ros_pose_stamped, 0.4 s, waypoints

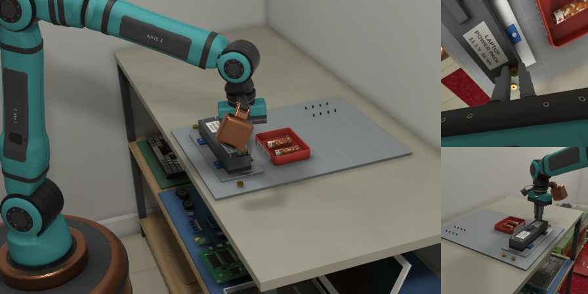R 651 -217 72, 0 0 -100, 100 -2 0, 14. Camera 541 -1786 898, 3 89 -46, 100 -7 -7
pose: {position: {x: 0.6505, y: -0.2172, z: 0.0720}, orientation: {x: 0.715, y: 0.699, z: 0.001, w: 0.001}}
gripper: {position: 0.0138}

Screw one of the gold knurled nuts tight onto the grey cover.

pose: {position: {x: 0.6507, y: -0.2173, z: 0.0716}, orientation: {x: 0.899, y: 0.438, z: 0.000, w: -0.003}}
gripper: {position: 0.0000}
